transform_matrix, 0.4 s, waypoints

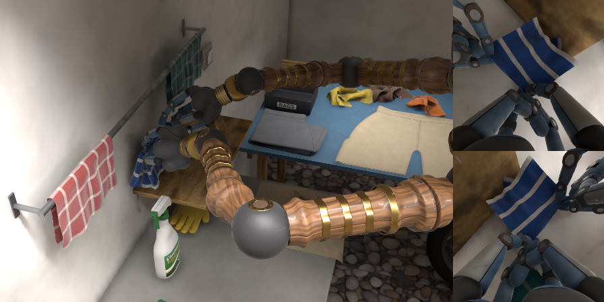R 912 -76 1275, 81 34 -47, 50 0 86, 0, tips 0 -3 174, -25 0 111, 8 12 180, 18 0 144. L 913 49 1266, 81 -34 -47, -50 1 -87, 0, tips 0 5 175, -27 0 110, 5 -14 183, 12 0 139. Base. Camera 279 1205 2206, 27 -76 -59, -95 -32 -1
right matrix: -0.290 0.503 0.814 0.912 0.941 -0.004 0.338 -0.076 0.173 0.864 -0.473 1.275; gripper: 0.000; thumb: 0.000 -0.003 0.174; index: -0.025 0.000 0.111; middle: 0.008 0.012 0.180; ring: 0.018 0.000 0.144
left matrix: -0.301 -0.499 0.812 0.913 -0.939 0.005 -0.345 0.049 0.168 -0.866 -0.470 1.266; gripper: 0.000; thumb: 0.000 0.005 0.175; index: -0.027 0.000 0.110; middle: 0.005 -0.014 0.183; ring: 0.012 0.000 0.139
base: 0.000 0.000 0.000

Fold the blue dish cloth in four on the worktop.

right matrix: -0.289 0.511 0.809 0.897 0.941 -0.002 0.337 -0.076 0.174 0.859 -0.481 1.266; thumb: 0.000 -0.002 0.173; index: -0.026 0.000 0.114; middle: 0.007 0.009 0.178; ring: 0.026 0.000 0.134
left matrix: -0.301 -0.506 0.808 0.898 -0.938 0.004 -0.346 0.049 0.172 -0.862 -0.476 1.259; thumb: 0.000 0.001 0.172; index: -0.026 0.000 0.114; middle: 0.005 -0.008 0.179; ring: 0.018 0.000 0.129
